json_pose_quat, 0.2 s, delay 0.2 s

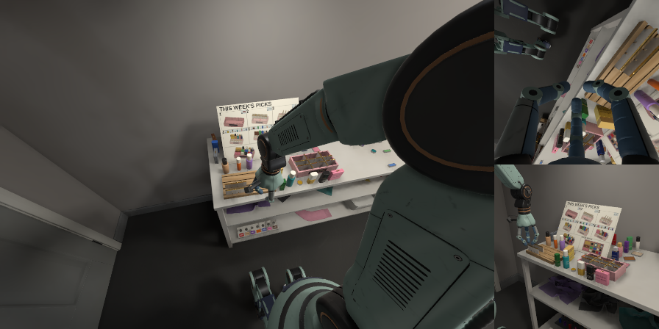R 338 41 143, 0 0 -100, 100 -9 0, 25, tips 0 -20 147, 18 10 147, -17 10 146. Base. Camera 48 191 693, 62 -16 -77, -25 -97 0
{"arm": {"position": [0.338, 0.041, 0.143], "rotation": [0.002, 0.738, 0.674, -0.001], "gripper": 0.025, "thumb": [0.000, -0.020, 0.147], "index": [0.018, 0.010, 0.147], "middle": [-0.017, 0.010, 0.146]}, "base": [0.000, 0.000, 0.000]}

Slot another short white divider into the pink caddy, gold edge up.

{"arm": {"middle": [-0.018, 0.010, 0.146]}, "base": [0.064, 0.059, -0.003]}
